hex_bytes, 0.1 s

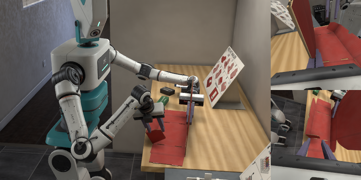R 97 724 1299, 28 84 46, 96 -21 -20, 50. L 279 794 1503, -18 50 -85, -98 0 21, 3. Base. Camera 830, 0 38 92, 100 -1 0

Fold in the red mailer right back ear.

77D8FD7E586381382F9CB800800800800800800FFF800800800
